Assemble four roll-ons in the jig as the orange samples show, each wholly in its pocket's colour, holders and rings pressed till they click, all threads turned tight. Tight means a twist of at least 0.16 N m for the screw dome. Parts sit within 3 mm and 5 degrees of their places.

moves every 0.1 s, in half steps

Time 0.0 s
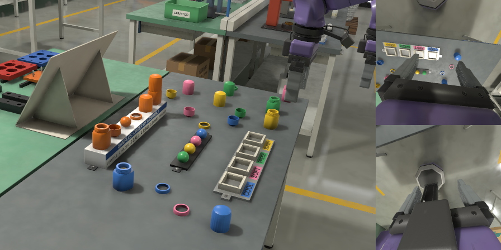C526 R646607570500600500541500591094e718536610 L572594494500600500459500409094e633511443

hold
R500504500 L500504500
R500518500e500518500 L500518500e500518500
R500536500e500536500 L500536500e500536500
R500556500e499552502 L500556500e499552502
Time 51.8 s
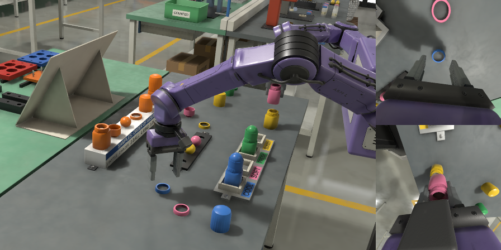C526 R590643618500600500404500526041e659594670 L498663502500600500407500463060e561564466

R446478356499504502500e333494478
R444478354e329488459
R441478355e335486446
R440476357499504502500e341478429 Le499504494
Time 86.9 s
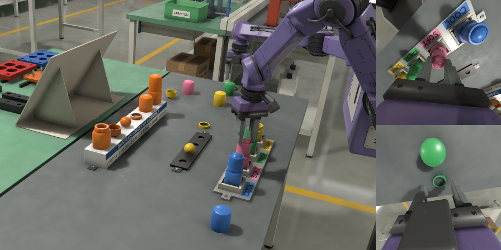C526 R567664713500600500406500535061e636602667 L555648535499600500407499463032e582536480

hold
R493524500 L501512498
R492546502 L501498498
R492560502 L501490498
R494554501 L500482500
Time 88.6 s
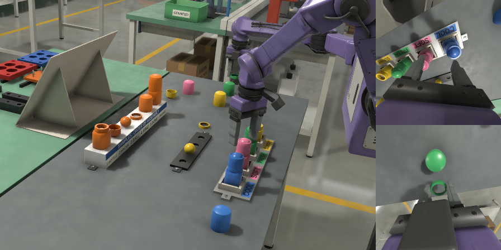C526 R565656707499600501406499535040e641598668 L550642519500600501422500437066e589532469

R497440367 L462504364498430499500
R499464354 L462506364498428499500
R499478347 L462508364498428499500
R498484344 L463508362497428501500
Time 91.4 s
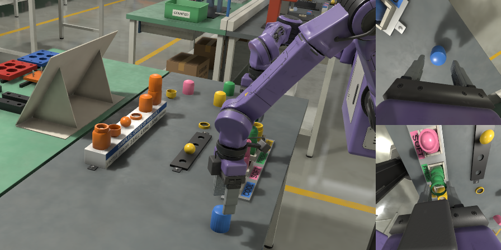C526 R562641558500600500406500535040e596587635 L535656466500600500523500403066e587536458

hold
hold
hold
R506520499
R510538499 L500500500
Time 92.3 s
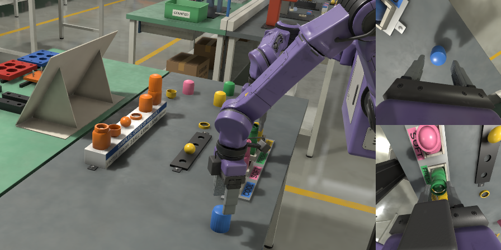C526 R564649558500600500406500535040e596592636 L535656466500600500523500403066e587536458

hold
R500506500500500500510
R500502500500500500509
hold
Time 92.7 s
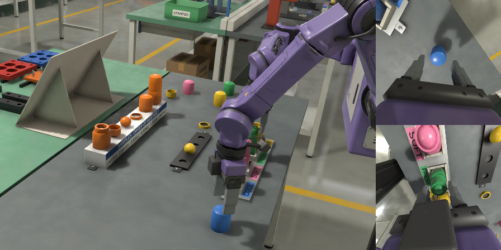C526 R564650558500600500406500535049e596593636 L535656466500600500523500403066e587536458

hold
R500496500
R500484500
R500470500
R500472500
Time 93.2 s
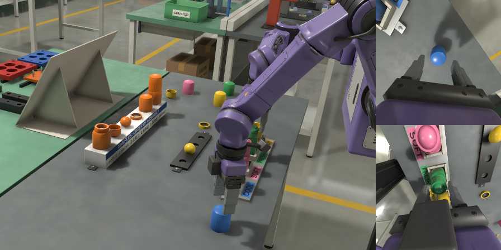C526 R564648558500600500406500535049e596591636 L535656466500600500523500403066e587536458

hold
hold
R500498500
hold
R500500500500500500484
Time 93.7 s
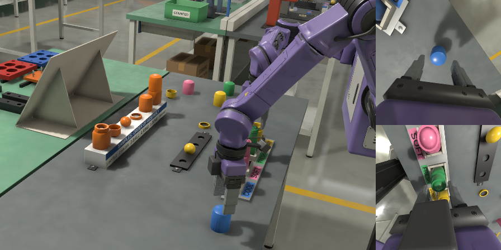C526 R564646558500600500406500535049e596590636 L535656466500600500523500403066e587536458

hold
hold
hold
R500506500
R500516500
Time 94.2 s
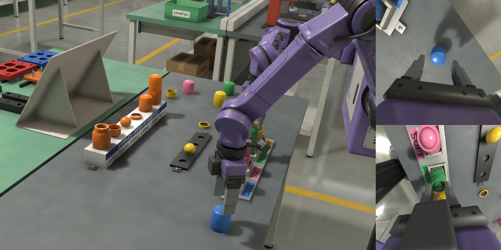C526 R564646558500600500406500535033e596590636 L535656466500600500523500403066e587536458

R500526500e498522499
R500530500 Le503504492
R502526501
hold
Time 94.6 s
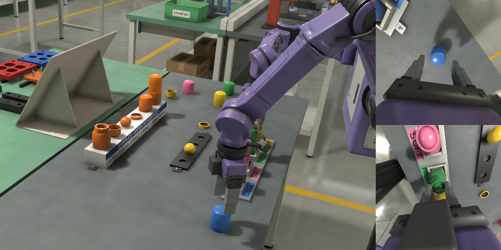C526 R564648558499600500406499535033e596592636 L535656466500600500524500403066e587536457

R500526500
hold
hold
R500512500 L496528500501500498500
R500500500 L496554500
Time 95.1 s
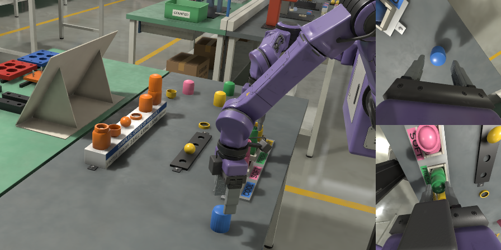C526 R564648558499600500406499535033e596592636 L535657466500600500523500403066e587537457

R500490500 L496568500
R500482500 L497562501
R502480501 L500540500
R503482499
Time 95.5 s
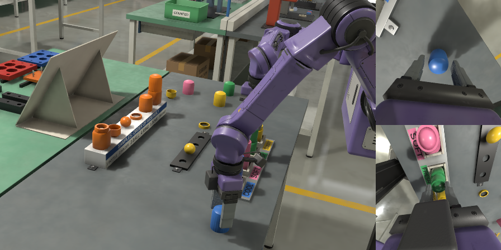C526 R563647558500600500406500535033e596590636 L535666466501600500524500403066e580542457

hold
hold
hold
L500500500500500500472
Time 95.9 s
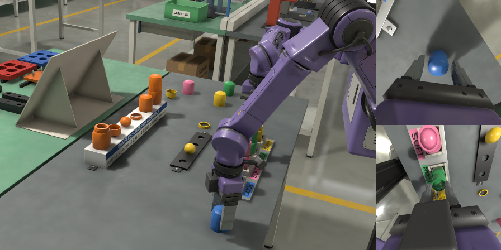C526 R564645558500600500406500535033e596589636 L535668466500600500523500403066e580542458

L500500500
hold
hold
R500498504500500500533 L500496500
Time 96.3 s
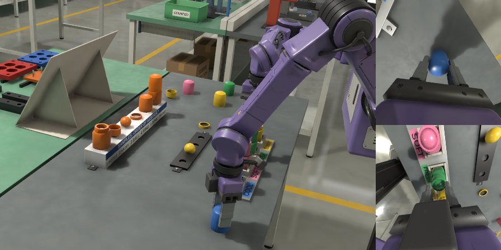C526 R564645558500600500406500535033e596589636 L535668466500600500523500403046e579542458

R499488528 L501472506500500500492
R499478557e530496543 L502444511
R497478593e549502567 L508416531500494500500
R497486622e567510584 L514402552500486500500
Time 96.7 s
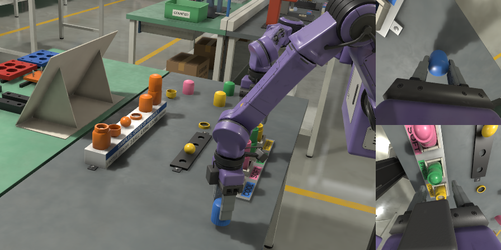C526 R563643565500600500406500535066e599589641 L535661467500600500524500403046e584538458

R497500638e580516590 L520404577500478500500
R497508645e586518584 L524414592500472500500
R496510647e591518577 L527426603498470499500
R497512645e591518568 L528432608501468498500
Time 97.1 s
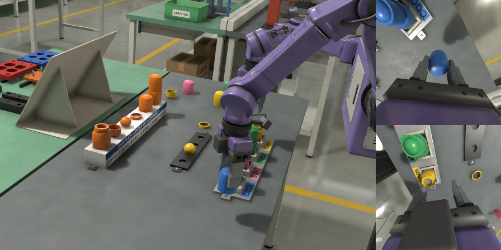C526 R563643587500600500406500535066e613591655 L538647481500600500537500407046e594530466

R497512645e590520560 L528436611501468498500
R497512645 L529440614501468498500
R494510646 L528446611501468498500
R494512646 L528454604500468500500
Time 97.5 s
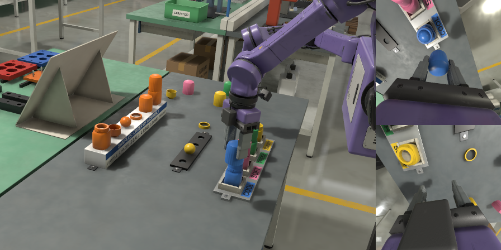C526 R562645610500600500406500535066e627594664 L543637498500600500553500415046e601525478

R495512644e573512528 L524470589500470500500
R497512645 L518486571500474500500
R497512645 L511502545
R495510644 L505508522503492499500
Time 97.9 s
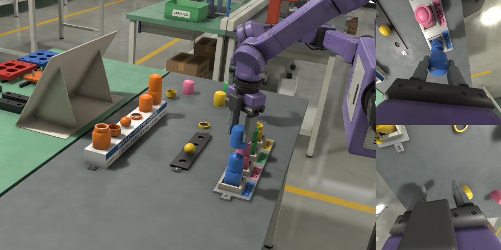C526 R562646630500600500406500535066e638595668 L546633510500600499564499423046e606525486

R495512644 L500510507
R495512644
R497512645e524508504 L498504499
R497510645e515510503 L500502500
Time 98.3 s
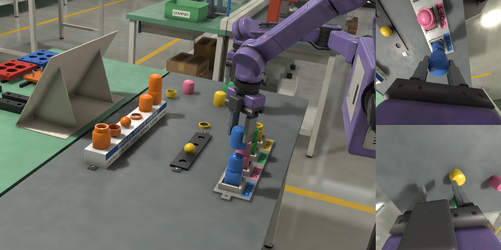C526 R561648653501600500406501535066e643596669 L546634512500600500565500424046e605525486

R497512645e504510500
R495512644e497508498
R495514637e486510496
R494516627
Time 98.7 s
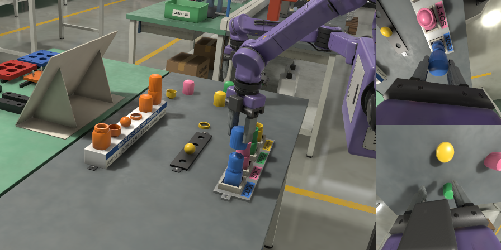C526 R560650677501600499406501535066e643597669 L547635512500600500565500424046e605525486

R497524605
R496528581
R497528548
R498524522
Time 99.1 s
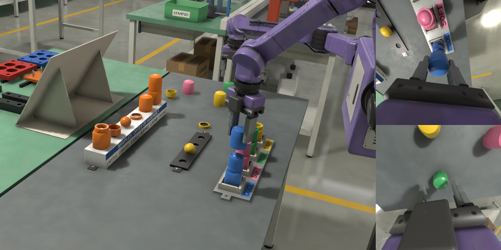C526 R560655694501600499406501535066e639599668 L546635512500600500565500424046e605525486

hold
hold
R498502499
hold
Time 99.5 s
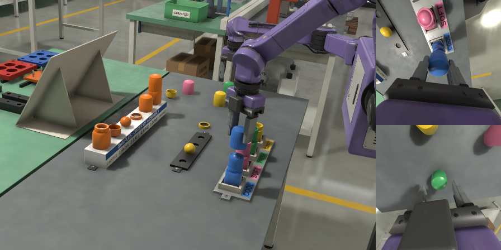C526 R560656695500600500406500535066e639599668 L546635512500600500565500424046e605525486

hold
L500518500
L501536498
L501548498
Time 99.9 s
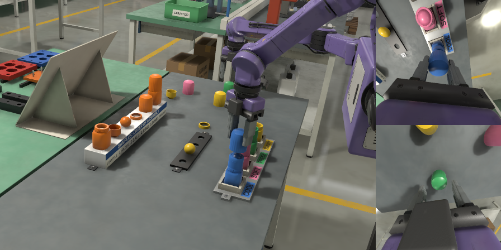C526 R560656695500600500406500535066e639599668 L547638512500600500565500424046e604525487

L498550499
L498552499
L501556498
L501558498
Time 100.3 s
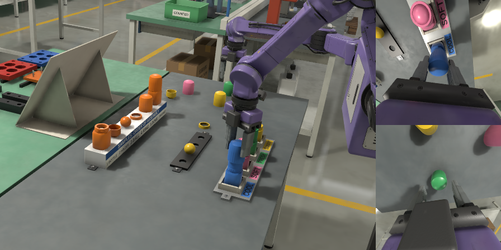C526 R560656695500600500406500535066e639599668 L546646511500600500565500424046e598528489

L501554498499508502500
L500538500500548500500
L500520500500596500500e464512456
L502508501500636500500e465510430
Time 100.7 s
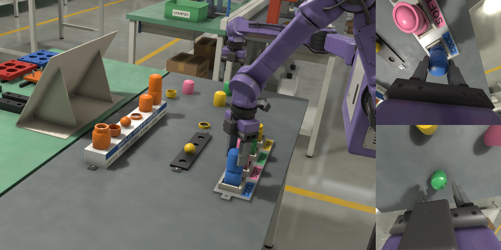C526 R560657695500600500406500535066e639599668 L546652512500600499541500409046e593530489

L502506501501654498500
L500506500501660498500
L502506501501662498500
L502506501501664498500
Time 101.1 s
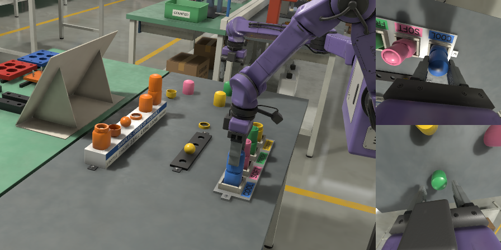C526 R560656695500600500406500535066e639599668 L546652512499600500457500410046e587532477

L503506499499664497500
L503506499499664497500e462546411
L503506499499662497500
L503506499501662498500
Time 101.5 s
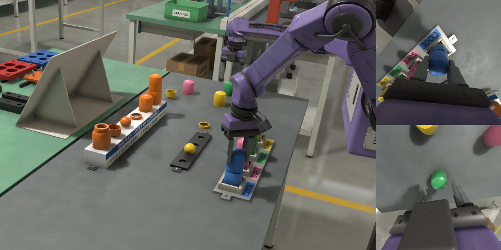C526 R560657695500600500406500535066e639599668 L546652512499600500403500476046e582538463

L503506499501662498500e465562418
L501506498501664498500
L501506498500664500500
L501506498500664500500e475568436
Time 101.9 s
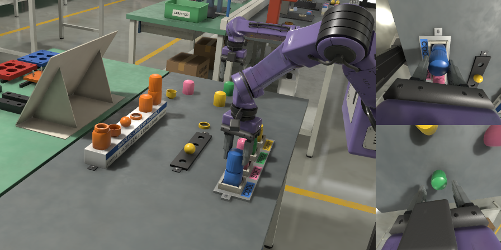C526 R560656695500600500406500535066e639599668 L547652512500600500420500561046e577547451

L501506498500662500500
L501506498500662500500
L501506498500662500500e483564456
L501506498500664500500
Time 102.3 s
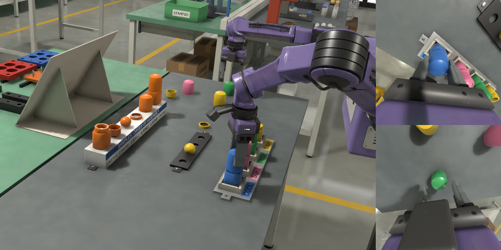C526 R560656695500600500406500535066e639599668 L547652512500600500496500600046e574557443

L501506498500664500500
L501506498501664498500
L501506498501656498500e491552473
L501506498501614498500
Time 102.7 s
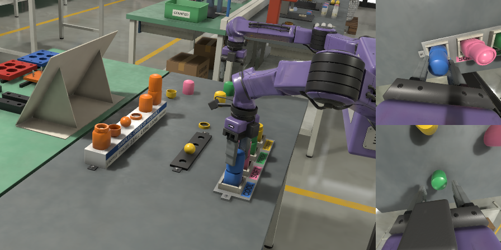C526 R560656695500600500406500535066e639599668 L547652511500600500567500574046e573565439

L501506498501566498500
hold
hold
R500500500
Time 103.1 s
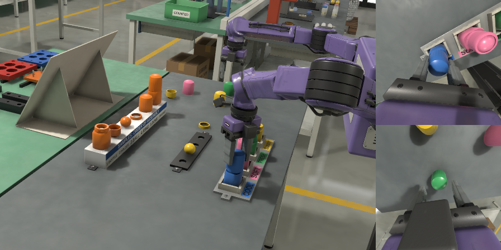C526 R560656695500600500406500535066e639599668 L546652511500600500585500552046e572568437

hold
L501506498500500500512
hold
L500504500
hold
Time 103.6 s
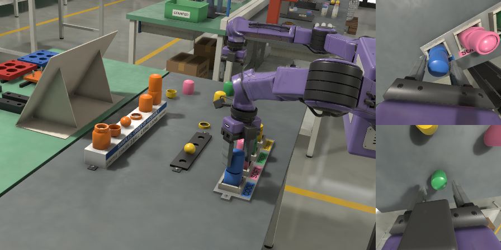C526 R560657695500600500406500535066e639599668 L547653511500600500585500552058e572568437

L500498500500474500500
L500498500500426500500
L500500500500380500500
L500500500500352500500e508458522
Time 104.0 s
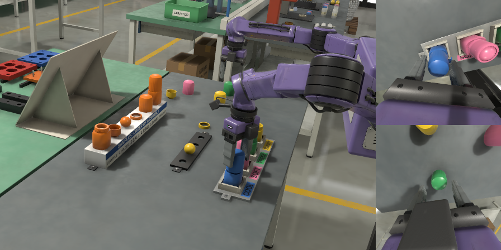C526 R560656695500600500406500535066e639599668 L547653511500600500573500568058e573565439

L500500500500342500500
L500500500500340500500
L498500499500340500500e511448535
L498498499500338500500
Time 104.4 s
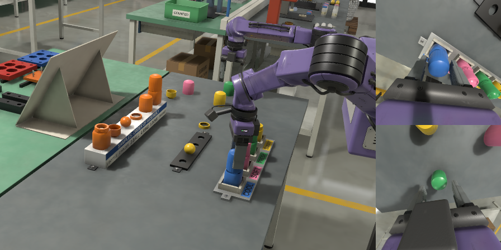C526 R560656695500600500406500535066e639599668 L547653511500600500486500599058e574557443

L497498501498338499500e514446545
L500498500498338499500
L500500500498338499500
L500500500500338500500e523440565
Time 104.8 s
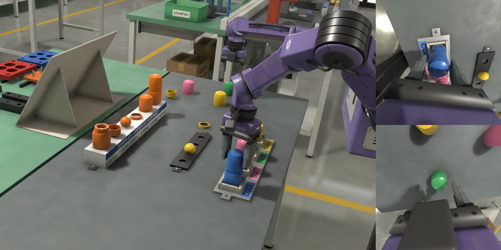C526 R560657695500600500406500535066e639599668 L546653512500600500414500552058e577548451

L500500500500338500500
L500500500500338500500
L498500499498338499500e530450579
L498498499498338499500
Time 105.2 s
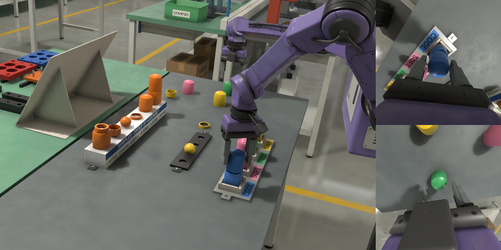C526 R560656695500600500406500535066e639599668 L546653512500600500406500466058e581539463

L500498500498340499500
L500498500499340502500e532466583
L500500500499340502500
L498500499499338502500
